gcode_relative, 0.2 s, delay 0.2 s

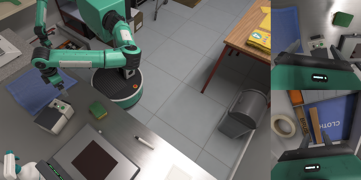R 435 -379 92, 0 0 -100, -18 98 0, 46. L 575 422 495, 0 0 -100, 0 100 0, 110. Base. Camera 609 1068 1229, -35 -44 -83, -77 64 -1

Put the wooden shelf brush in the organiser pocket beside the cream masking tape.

T1 G91 G1 X0.8 Y1.5 Z-10.6 A0.0 B0.1 C0.5 S46.1
